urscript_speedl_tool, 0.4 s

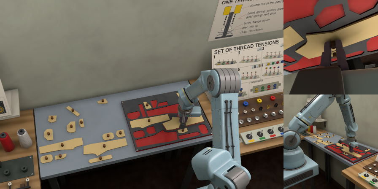R 264 1309 904, 1 100 0, 100 -1 3, 10. Base. Camera 1343, 4 78 63, 100 -5 0

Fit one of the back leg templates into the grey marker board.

speedl(in_tool([0.001, -0.002, 0.017, 0.00, 0.00, 0.00]), a=5)
rq_move(253)
set_base([0.000, 0.000, 0.000])
